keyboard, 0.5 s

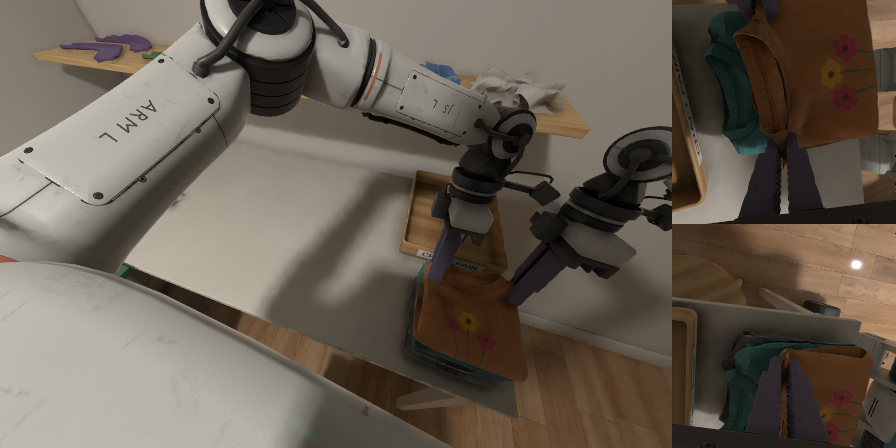R 325 394 170, -18 95 -25, -30 -29 -91, 7. L 195 394 216, -8 96 -28, -33 -29 -90, 7. Base. Head 24 49. Camera 1280, 0 76 65, 100 0 0

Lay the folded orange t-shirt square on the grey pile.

R> d1 f13 w7 k1 q1 x3 L> d2 f14 w8 k1 j1 x2
